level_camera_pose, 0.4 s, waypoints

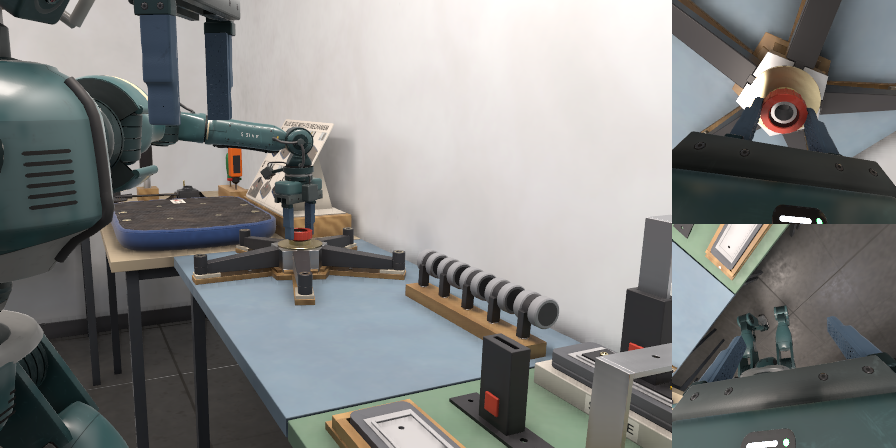R -113 6 497, 0 100 0, -14 0 -99, 110. L -82 298 1373, 1 100 1, 65 -1 76, 55. Base. Camera 391, 0 20 98, 100 -1 0
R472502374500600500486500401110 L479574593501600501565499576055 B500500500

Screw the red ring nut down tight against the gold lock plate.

L480575593500600499600500501045
